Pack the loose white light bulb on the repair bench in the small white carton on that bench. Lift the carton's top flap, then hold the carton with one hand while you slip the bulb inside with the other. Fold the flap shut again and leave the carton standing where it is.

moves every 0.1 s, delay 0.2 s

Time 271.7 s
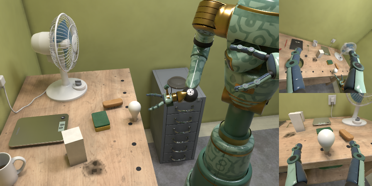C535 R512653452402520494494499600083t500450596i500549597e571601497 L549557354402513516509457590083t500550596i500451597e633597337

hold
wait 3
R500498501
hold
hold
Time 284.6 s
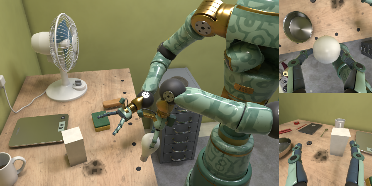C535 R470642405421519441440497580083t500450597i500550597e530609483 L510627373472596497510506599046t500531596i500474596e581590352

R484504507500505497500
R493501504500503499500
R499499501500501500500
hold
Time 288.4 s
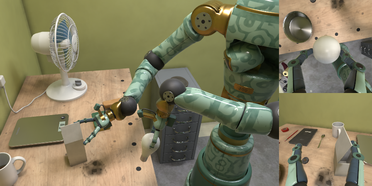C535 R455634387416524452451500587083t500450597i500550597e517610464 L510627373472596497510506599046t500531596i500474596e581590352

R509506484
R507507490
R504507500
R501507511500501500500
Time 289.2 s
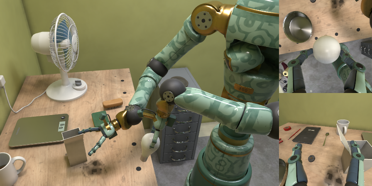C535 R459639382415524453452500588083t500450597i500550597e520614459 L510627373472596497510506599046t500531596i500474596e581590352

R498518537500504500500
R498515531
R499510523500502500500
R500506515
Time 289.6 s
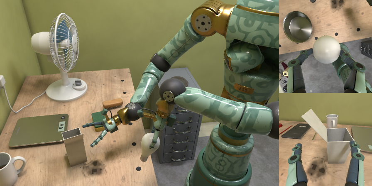C535 R458647398413524458456500590083t500450597i500550597e524614468 L510627373472596497510506599046t500531596i500474596e581590352

R501503507
R501500503
hold
hold
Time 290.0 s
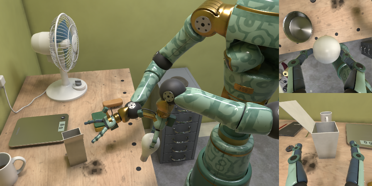C535 R457651405412525459458500591083t500450597i500550597e526614472 L510627373472596497510506599046t500531596i500474596e581590352

R499504498
R495510497
R492515496500501501500
R490517494t500504500i500495500
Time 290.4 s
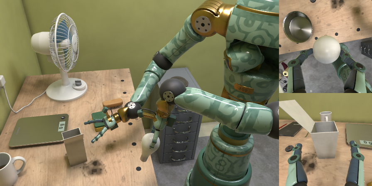C535 R456651405412525459458500591083t500450597i500550597e526614471 L510627373472596497510506599046t500531596i500474596e581590352

R489515494t500504501i500495502
R489511494t500508502i500488503
R489507494t500502500i500500499
R489505494t500503501i500494501
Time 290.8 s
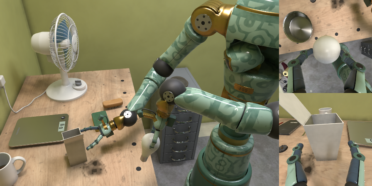C535 R452658403412524460459500591082t500453597i500546598e526617463 L510627373472596497510506599046t500531596i500474596e581590352

R490503495t500498499i500503498
R492502496t500501500i500498500
R496500498t500506500i500491501
Rt500501500i500499500
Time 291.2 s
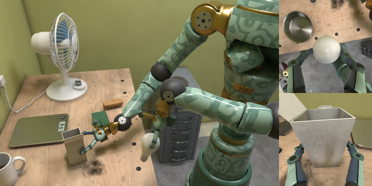C535 R446661400412524460459500591073t500457598i500541599e523618456 L510627373472596497510506599046t500531596i500474596e581590352

Rt500497498i500505498
Rt500500499i500502498
Rt500504499
Rt500506499i500497499
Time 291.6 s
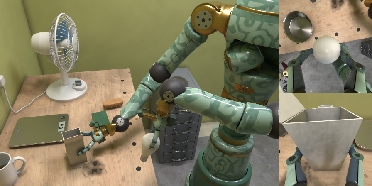C535 R445662400412524460459500591070t500458597i500539598e522617454 L510627373472596497510506599046t500531596i500474596e581590352

Rt500505500i500496500
Rt500503500i500496500
Ri500495500
Rt500502500i500495500
Rt500502500i500499500
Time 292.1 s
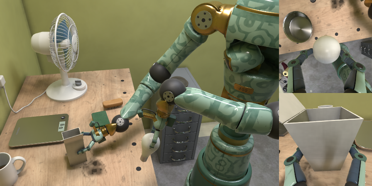C535 R445662400412524460459500591061t500464597i500536597e522617454 L510627373472596497510506599046t500531596i500474596e581590352

Ri500494500
Rt500507501i500487500
Rt500511500i500481499
Rt500512500
Rt500514499i500481498
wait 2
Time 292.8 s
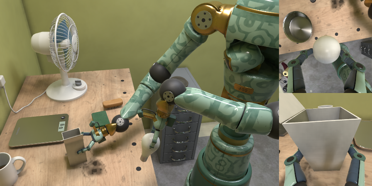C535 R445662400412524460459500591056t500465597i500533597e522617454 L510627373472596497510506599046t500531596i500474596e581590352

R501491500
R501481500
R502470501e496494518
R505462499499499501500e492489523 L502498501
R519466493500496501500e496490523 L502492501501498499500
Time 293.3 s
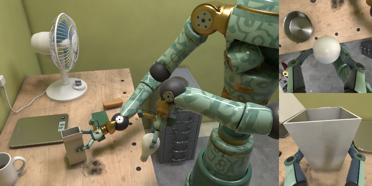C535 R445658400412524460459500591056t500466596i500533597e522617456 L510627373473596497510506599046t500531596i500474596e581590352

R534475487500492502500 L503485500501497498500
R544488483500490503500 L505476499501495498500
R548499482500490504500 L506468500502493497500
R550504481500490504500 L506461500502492496500
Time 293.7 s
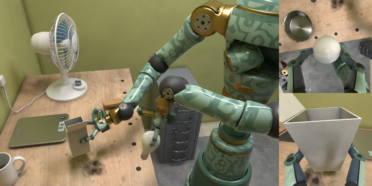C535 R452645397414523455453499588056t500466596i500533597e521613466 L510624373474597497508505600046t500531596i500474596e581588352

R550505481500489504500 L506456500502491495500
R549505481501489504500 L506459501503492496500
R549505481501489504500 L505466501502493497500e494477498
R550505481500489504500 L505475500501495497500e496478497
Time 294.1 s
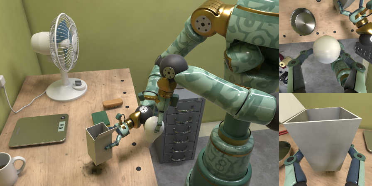C535 R473646388421518442440496580056t500466596i500533597e529617469 L512608373480598497496502600046t500531596i500474596e578581351

R549505481500489504500 L504484500501497498500e497483498
R544504483500490503500 L502492500
R537504486500492502500 L501498500
R528503490500494502500 L500507500e501499499
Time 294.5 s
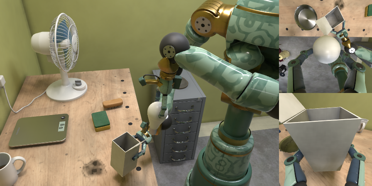C535 R494649380430514430429491570056t500466596i500533597e536621468 L514597373484599498489500599046t500531596i500474596e576572350

R519501493500496502500 L499515500
R510500497500498501500 L498524500
L497529500
L498525500
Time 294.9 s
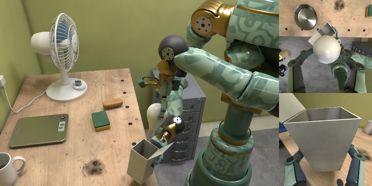C535 R506650375437512424423489563056t500466596i500533597e540622466 L513600373484599498489500599046t500531596i500474596e577572349

R501499500 L499517500
L500509500
hold
hold
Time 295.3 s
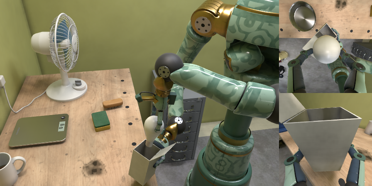C535 R507650374437512423422489562056t500466596i500533597e540622466 L511611373484599498489500599046t500531596i500474596e577577351

hold
L501506500
L499514500500499500500
L497522500
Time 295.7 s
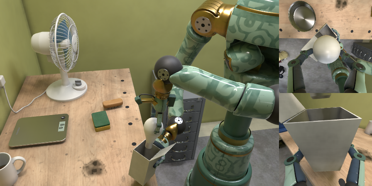C535 R507650374437512423422489562056t500466596i500533597e540622466 L511612373484599498489500599046t500531596i500474596e577577351

L496527500
L497528500
L498526499
L498521500
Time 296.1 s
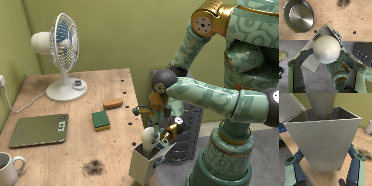C535 R507650374437512423422489562056t500466596i500533597e540622466 L509622372485599498488500599046t500531596i500474596e576581353

L499516500
L499513500
L500511500
L500510500
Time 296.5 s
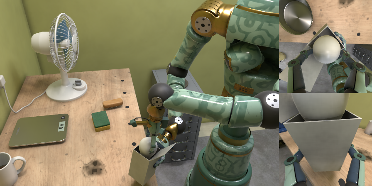C535 R507650374437512423422489562056t500466596i500533597e540622466 L508631372485599498488500599046t500531596i500474596e576585356

L500510500
L500510500
L500508500
L501505500
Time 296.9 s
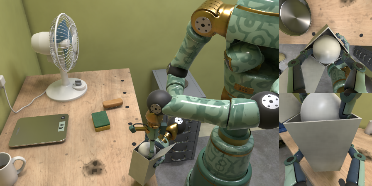C535 R507650374437512423422489562056t500466596i500533597e540622466 L507636372485599498488500599046t500531596i500474596e575587358

Lt500491499i500514498
Lt500497500i500505500
Lt500501500i500499500
Lt500503500i500497500
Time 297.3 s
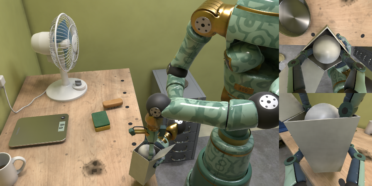C535 R507650374437512423422489562056t500466596i500533597e540622466 L507638372485599498488500599046t500531596i500474597e575588359

Lt500503500i500497500
hold
hold
Lt500502500i500497500
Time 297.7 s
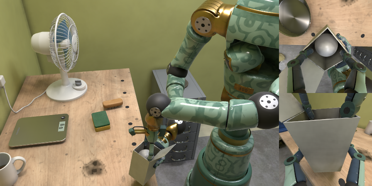C535 R507650374437512423422489562056t500466596i500533597e540622466 L507638372485599498488500599050t500533597i500472597e575588359

hold
Lt500503500i500496500
hold
Li500495499
Lt500503499
Li500495499
Lt500504499i500494500
L502498501i500494500
L503491501
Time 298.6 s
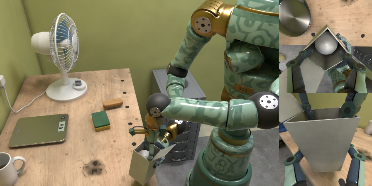C535 R507650374437512423422489562056t500466596i500533597e540622466 L507638372485599498488500599051t500533596i500472596e575588359

L504482501t500505500i500494500
L506473501500501501500
L508468500500503501500t500493500i500505500
L512473497498508501500t500484500i500512500e508493486
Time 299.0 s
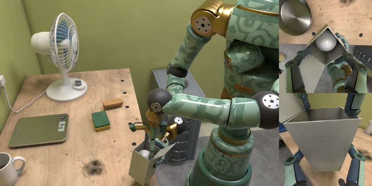C535 R507650374437512423422489562056t500466596i500533597e540622466 L508633372484599498488500599059t500537596i500467596e575586357

L514481495496514502500t500486500i500512500
L515487493495517503500i500512500
L514491492495518504500i500512500
L514492492495518503500t500493500i500511500
